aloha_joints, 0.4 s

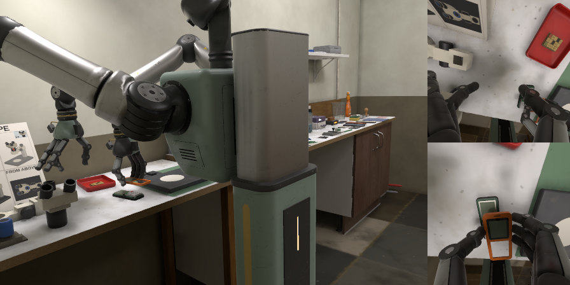R joints 125 -8 -120 97 -53 33 -88, 438 81 59, -5 -4 -100, 23 -97 3, 43, tips 0 -31 145, 23 30 147, 0 29 147, -23 29 147. L joints 130 39 -125 107 -74 27 -104, 517 238 131, 0 -1 -100, 22 -97 1, 71, tips 0 45 144, 23 -103 129, 0 -43 145, -23 -103 129. Torso joints 582. Base. Camera -578 661 372, 70 -69 -17, -70 -71 -4
[2.277, 0.675, -2.174, 1.869, -1.287, 0.468, -1.817, 0.56, 0.000, 0.045, 0.144, 0.023, -0.103, 0.129, 0.000, -0.043, 0.145, -0.023, -0.103, 0.129, 2.176, -0.137, -2.093, 1.698, -0.923, 0.580, -1.533, 0.34, 0.000, -0.031, 0.145, 0.023, 0.030, 0.147, 0.000, 0.029, 0.147, -0.023, 0.029, 0.147, 0.582, 0.000, 0.000, 0.000]

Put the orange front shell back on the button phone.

[2.282, 0.675, -2.187, 1.837, -1.297, 0.474, -1.855, 0.55, 0.000, 0.045, 0.144, 0.023, -0.102, 0.129, 0.000, -0.042, 0.144, -0.023, -0.102, 0.129, 2.118, -0.217, -2.127, 1.584, -0.911, 0.580, -1.556, 0.22, 0.000, -0.016, 0.141, 0.023, 0.022, 0.145, 0.000, 0.019, 0.145, -0.023, 0.020, 0.145, 0.582, 0.000, 0.000, 0.000]
